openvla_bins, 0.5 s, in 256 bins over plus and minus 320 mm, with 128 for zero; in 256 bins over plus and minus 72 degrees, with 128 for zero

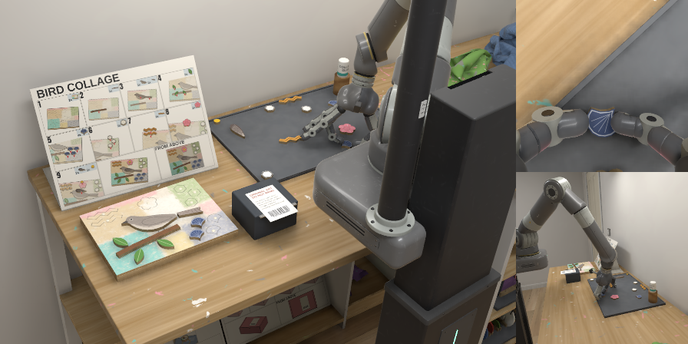R 246 -76 1984, -19 91 37, -96 -25 12, 20, tips 0 -25 158, 30 116 165, 0 19 160, -30 119 162. Base. Camera 1136, 3 -80 -60

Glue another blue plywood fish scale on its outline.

127 114 115 128 121 123 8 128 128 128 128 125 130 128 128 128 128 126 130 128 128 128
